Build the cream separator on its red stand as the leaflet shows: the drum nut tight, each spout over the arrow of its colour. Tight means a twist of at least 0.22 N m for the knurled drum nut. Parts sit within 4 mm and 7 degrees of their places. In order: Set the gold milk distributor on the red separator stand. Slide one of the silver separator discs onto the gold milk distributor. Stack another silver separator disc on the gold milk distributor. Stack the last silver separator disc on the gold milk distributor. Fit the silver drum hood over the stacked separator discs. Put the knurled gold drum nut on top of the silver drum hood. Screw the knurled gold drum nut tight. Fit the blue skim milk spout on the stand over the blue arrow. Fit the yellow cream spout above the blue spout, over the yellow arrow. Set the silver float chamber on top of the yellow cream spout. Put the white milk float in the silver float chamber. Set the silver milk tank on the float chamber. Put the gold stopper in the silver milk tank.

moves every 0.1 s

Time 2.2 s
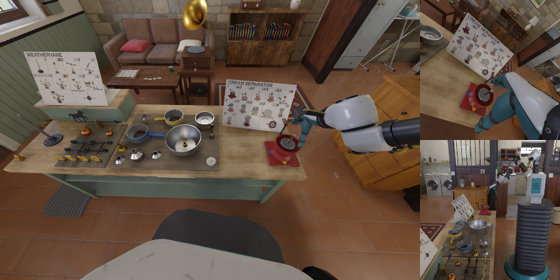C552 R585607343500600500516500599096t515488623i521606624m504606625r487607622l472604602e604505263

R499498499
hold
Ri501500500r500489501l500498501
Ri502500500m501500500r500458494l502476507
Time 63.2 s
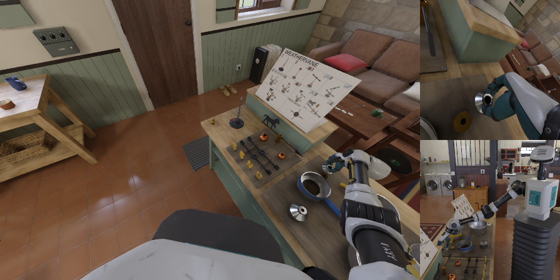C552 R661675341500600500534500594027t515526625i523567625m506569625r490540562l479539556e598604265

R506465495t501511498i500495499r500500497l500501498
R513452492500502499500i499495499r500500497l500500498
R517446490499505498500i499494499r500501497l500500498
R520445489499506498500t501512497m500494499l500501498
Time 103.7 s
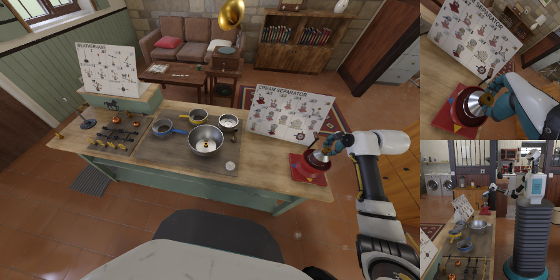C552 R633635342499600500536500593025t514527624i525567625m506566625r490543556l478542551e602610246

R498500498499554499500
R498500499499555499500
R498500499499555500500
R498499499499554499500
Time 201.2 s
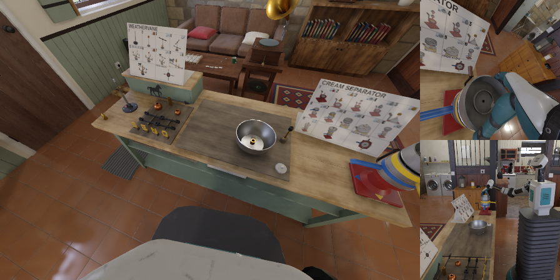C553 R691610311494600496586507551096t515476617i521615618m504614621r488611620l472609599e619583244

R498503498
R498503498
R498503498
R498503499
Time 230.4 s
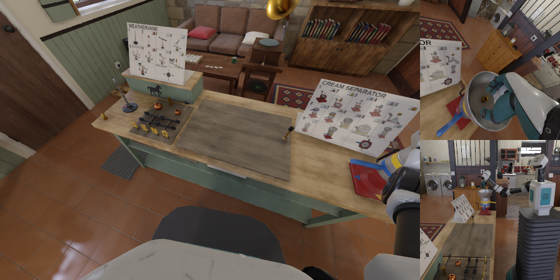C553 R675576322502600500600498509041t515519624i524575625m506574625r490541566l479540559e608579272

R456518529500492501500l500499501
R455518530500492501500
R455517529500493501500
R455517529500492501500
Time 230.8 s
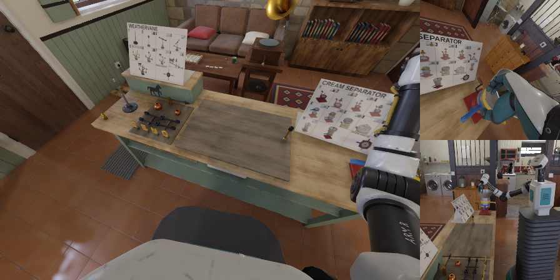C553 R657584334502600500598498520041t515519624i524575625m506574625r490540566l479539560e599588278

R456518529500492501500
R456518530500492500500
R455518530500492500500
R455518529500492501500
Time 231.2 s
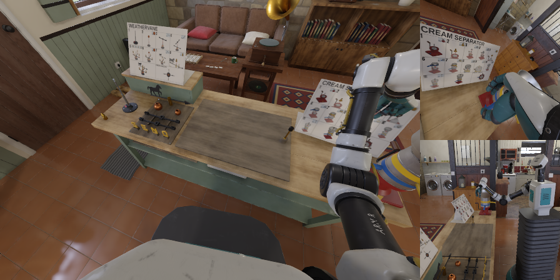C553 R639592346501600500595499531041t515519624i524575625m506574625r490540566l479539560e586595284

R455518529500492501500
R456518529500492500500
R456517530500492500500
R456518529500492501500
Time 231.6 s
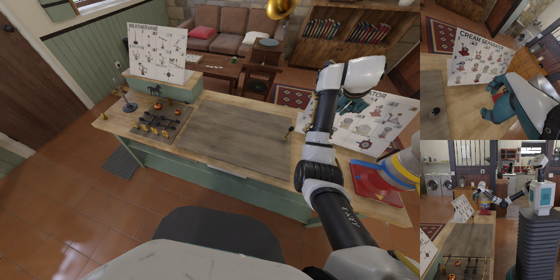C553 R622600358501600500591500541041t515519624i524575625m506574625r490540566l479539560e572599289

R457523528501492501500
R461529525501493500500
R469538520500495500500
R477544515500497500500
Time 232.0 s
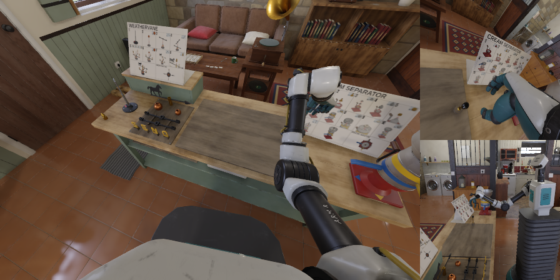C553 R607613369500600500587500550041t515519624i524575625m506574625r490540566l479539560e560602291

R486545508
R493539503
R497523500
hold
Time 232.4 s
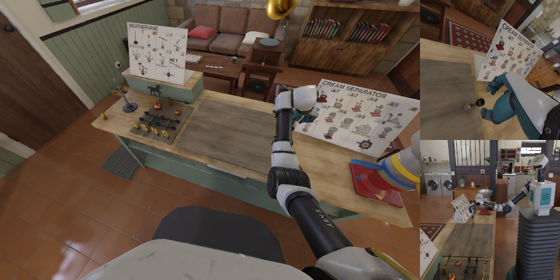C553 R603629372500600500586500551041t515519624i524575625m506574625r490540566l479539560e556607287

R499498499
hold
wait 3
R500498499
hold
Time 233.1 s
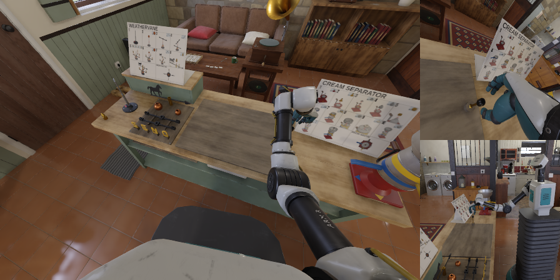C553 R603629372500600500586500551041t515519624i524575625m506574625r490540566l479539560e556607287

hold
hold
R499510499t500503500i500499500m500499500
R499520499t501514498i499493499m500494499r500501498l500501498
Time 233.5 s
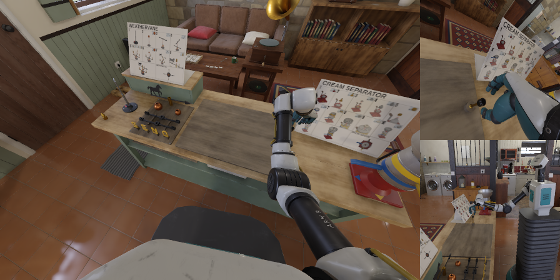C553 R603632372500600500586500551038t515521624i524574625m506574625r490540566l479539560e557607287

R499524498t500506500i499497500m500497500r500501500l500501500
R499517499t501515497i499492499m500492498r500500498l500501498
R499510499t500493501i501502501m500502501r500500501l500500501
hold
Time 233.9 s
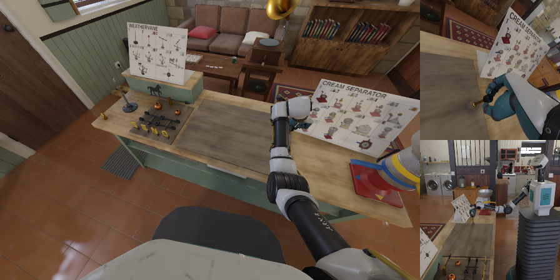C553 R603639371500600500586500551027t516528623i524570625m507570625r490540565l478539559e556609285

hold
hold
hold
hold
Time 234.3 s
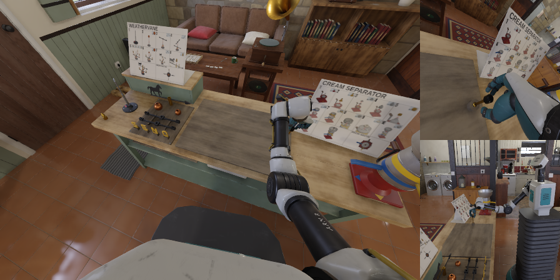C553 R603639371500600500586500551036t515521624i524572626m506572625r490541566l478539560e556609285

Rt500504500i500495500m500496500
R499499499t500505500i500494500m500495500
Rt500505500i500493500m500494500
Rt500504500i500493500m500494500
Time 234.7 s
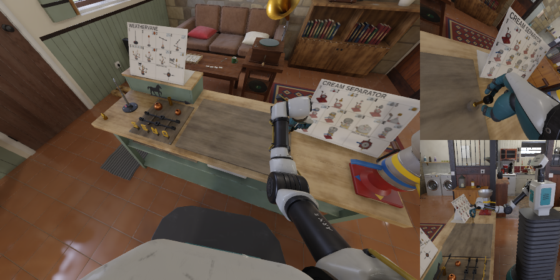C553 R603639371500600500586500551024t516526624i524565626m506566626r490541566l478539560e556610285

Rt499504500i500493500m500494500
Rt499504500i500493500m500494500
Rt500504500i499493500m500494500
Rt500499500i499498499m500494500
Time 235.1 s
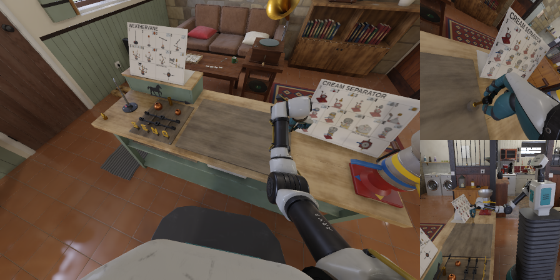C553 R603639371500600500586500551016t514528625i524559627m507559626r490541566l478539560e556610285

Rt501503499i499496498m500499499
Rt501511497i499494498m500498498r500500499l501500499
Rt502518495i499492498m499496497r500500497l501500497
R499495499t502518495i498491497m499494497
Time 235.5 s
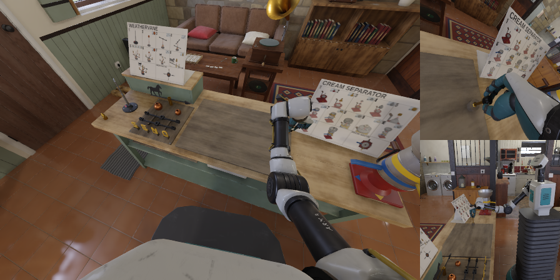C553 R603639371500600500586500551014t514530624i524558626m506559625r490541564l479539558e556610285

R499481499i498490497m499493497r500500497l501500497
R498464499m500493497r500500497
R498450499t502517495i498489496l500500498
R499444499t502518495m500493497r500500497l500500498
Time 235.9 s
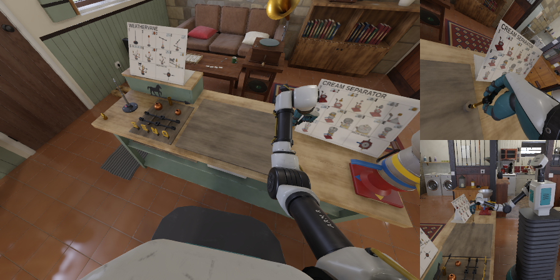C553 R603624371500600500586500551013t514530624i525557626m506558625r490540561l479540555e556607287

R500440500l500500498
R500441499r500501497l500501498
R502442497
R506443494
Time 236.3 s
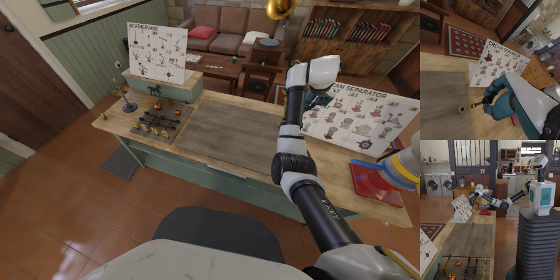C553 R604601371500600500586500551013t514530624i525557626m506558625r491541558l479540553e558597294

R514446488500501500500t503518494r499501499l500501499
R522452483500502500500
R531459477500504500500
R536468473500505500500t504518495r500501499l500501499
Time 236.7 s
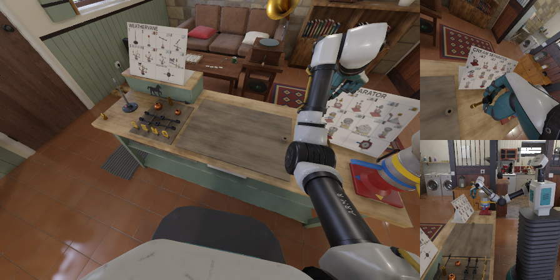C553 R615583364500600500588500547013t514530624i525558626m506559625r490542557l478541552e566588298

R540472470500505500500
R541475470500505500500
R541475470500505500500
R540476469500505500500
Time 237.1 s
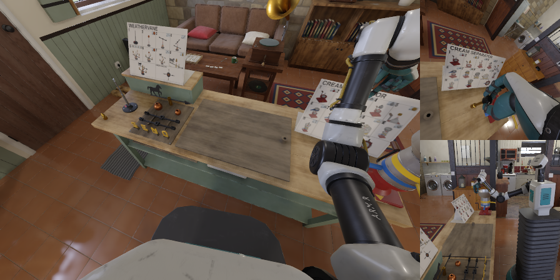C553 R632574352499600500591500541013t514530624i525558626m506558625r490543556l478542551e580584295

R540475469500505500500
R541476470500505500500
R541476470500505499500
R541476469500505499500
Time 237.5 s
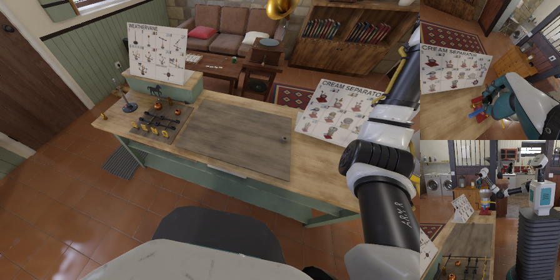C553 R649565340500600500594500535013t514530624i525558626m506558625r490543556l478542551e593576289

R541475469500505500500
R541475469500506500500
R540476470500506499500
R541476469500505499500
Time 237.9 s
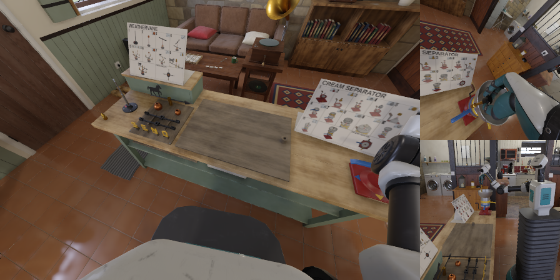C553 R667556328499600500596500527013t514530624i525558626m506558625r490543556l478542551e602566284

R541475469500505499500
R541477469500505499500
R541483469500505499500
R540492470500505499500
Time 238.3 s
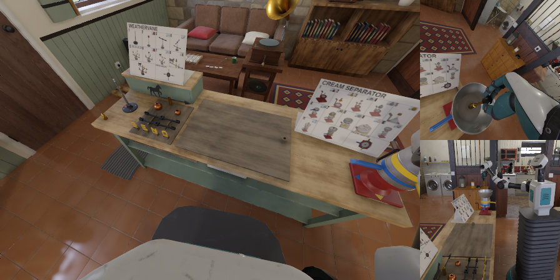C553 R684548315499600500598501520013t514530624i525558626m506558625r490543556l478542551e608553280

R529509477
R517522486
R506519494
hold
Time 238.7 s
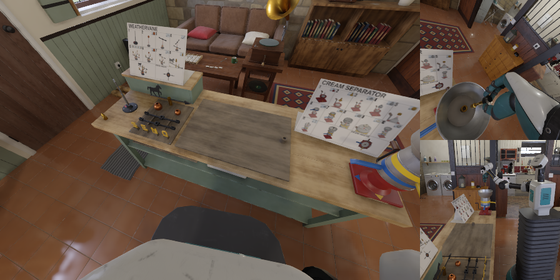C553 R691555311500600500598500519013t514530624i525558626m506558625r490543556l478542551e612555275

hold
R497497499
hold
hold
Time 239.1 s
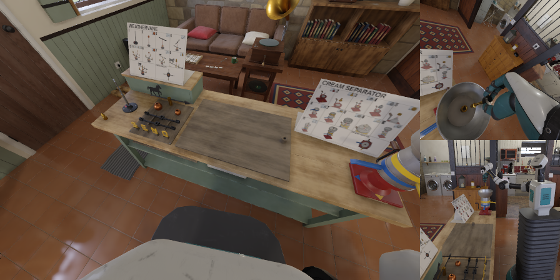C553 R691555311500600500598500519013t514530624i525558626m506558625r490543556l478542551e612556274

hold
R498499499
hold
Rt503518494i497488495
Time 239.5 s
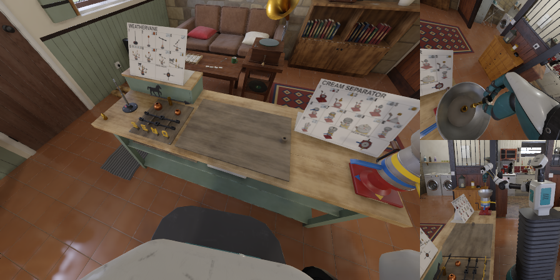C553 R691556311500600500598500519013t514530624i525558626m506558625r490543556l478542551e612556274

hold
hold
R498507499
R498518499501500501500
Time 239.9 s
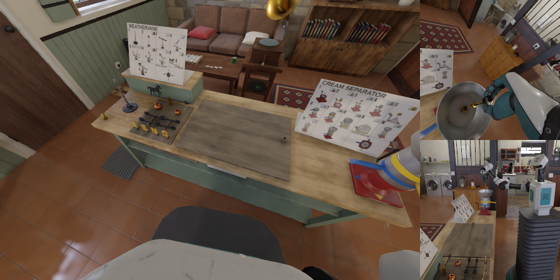C553 R691558311500600500598500519013t514530624i525558626m506558625r490543556l478542551e613557274

R498528499
R498531499
R498529499
R498523499
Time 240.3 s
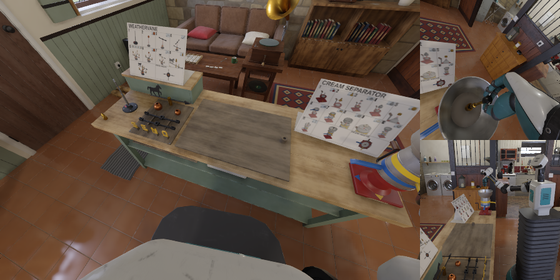C553 R691571311499600501598501519013t514530624i525558626m506558625r490543556l478542551e615568267

R498512498
hold
hold
hold
hold
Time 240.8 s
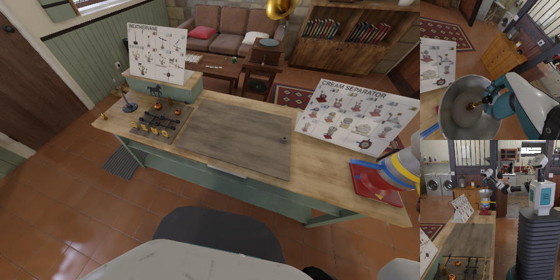C553 R691573311499600501598501519013t514530624i525558626m506558625r490543556l478542551e616571265

hold
R499499499
R499501499499500499500
R499503499
R498503499
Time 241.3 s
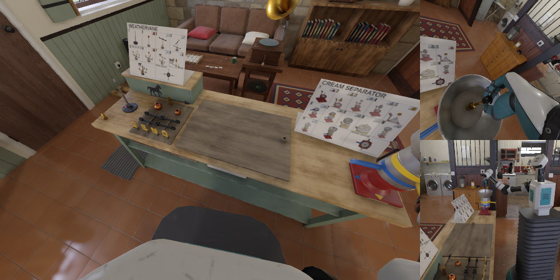C553 R691574311500600500598500519013t514530624i525558626m506558625r490543556l478542551e615571265

R498504498
R498504498
R498504498
R498504499
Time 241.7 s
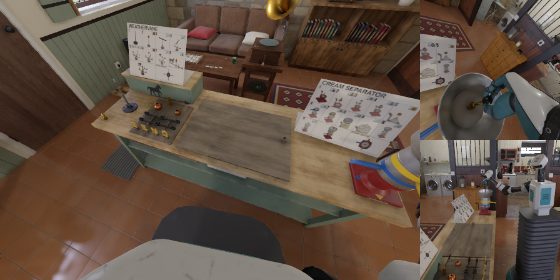C553 R691577311500600500598500519013t514530624i525558626m506558625r490543556l478542551e616573263

R498504499
R498503499
R498503499
R499504499
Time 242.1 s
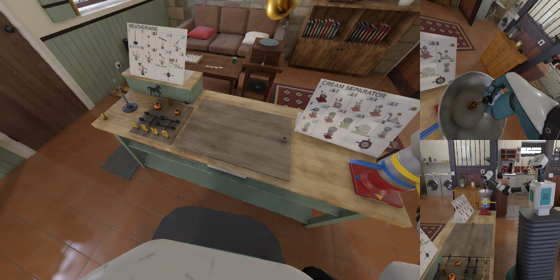C553 R691579311500600500598500519013t514530624i525558626m506558625r490543556l478542551e616575262

R499504499
R498504499
R498502499t504518494m500494498
R498498499
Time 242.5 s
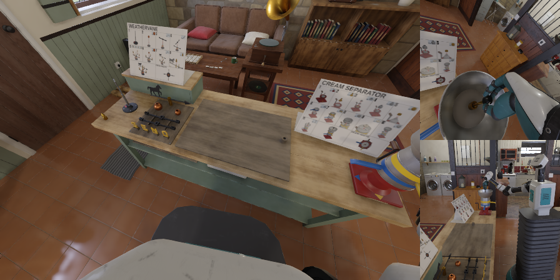C553 R691581311500600500598500519013t514530624i525558626m506559625r490543556l478542551e617576260

hold
R499498499
hold
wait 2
Rt503516495i497489496
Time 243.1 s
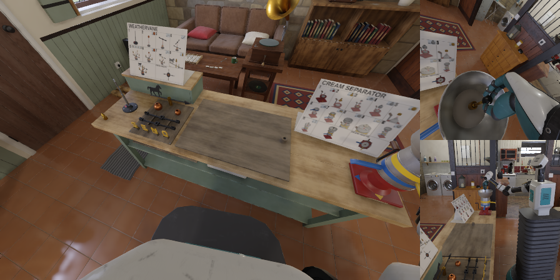C553 R691581311500600500598500519013t515530624i525558626m507559625r490543556l478542551e616575261

R498497499t501507498i498495498m500497499
Rt500499500i500501500m500501500
R498495499t500498500i500503500m500503500
R496483501t500496500i500504500m500505500
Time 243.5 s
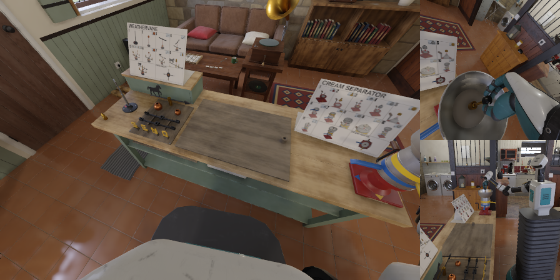C553 R691580311500600500598500519018t514527624i525560626m507561626r490543556l478542551e616575261

R492470506t500488500i501514499m500515500r500498502l500499501
R482465519t501485500i500519500m500518500r500498506l501498505
R472470530t501490500i499515500r500500505l500499503
R469476534t500496500r500500503l501499505
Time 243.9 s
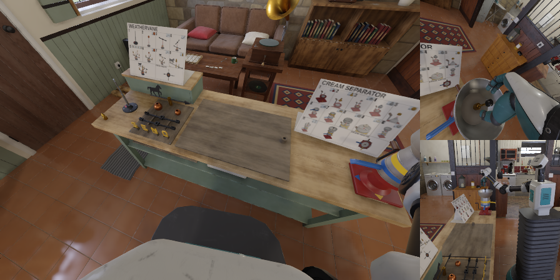C553 R683568320500600500598500519050t515514624i524579626m507579626r490541561l478541555e611569273

R473482529r500500502
R483489516r500500502l501499503
Rt500501500r500500502l500499502
Rr500500502
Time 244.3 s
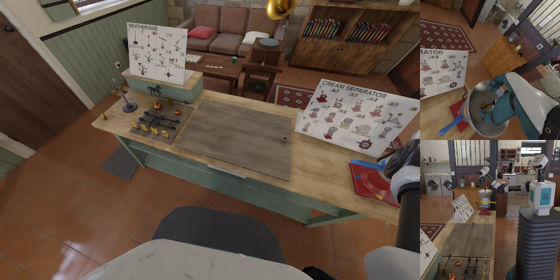C553 R678564326500600500598500519051t515514624i524580626m507580626r490541564l479539559e606565281

Rr500500502l500500501
hold
Rr500499501
hold
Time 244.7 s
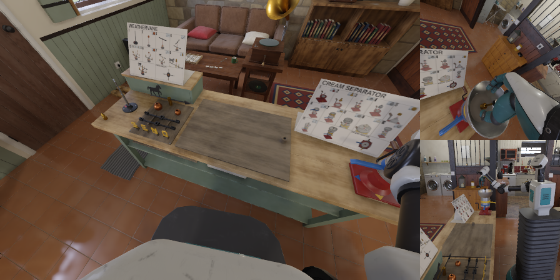C553 R678564326500600500598500519050t515514624i524580626m507580626r490540566l479539559e606565281

hold
hold
hold
hold
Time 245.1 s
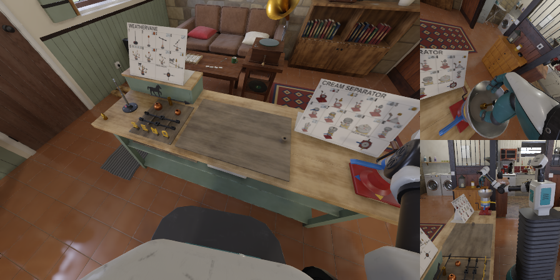C553 R678564326500600500598500519050t515514624i524580626m507580626r490540566l479539559e606565281

hold
hold
hold
hold
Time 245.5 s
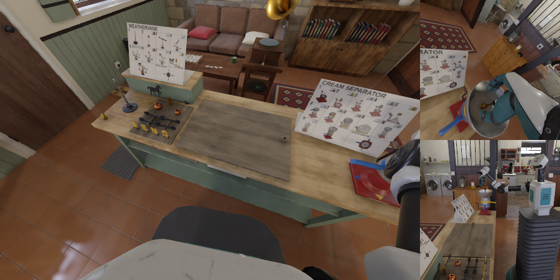C553 R678564326500600500598500519050t515514624i524580626m507580626r490540566l479539559e606565281

done
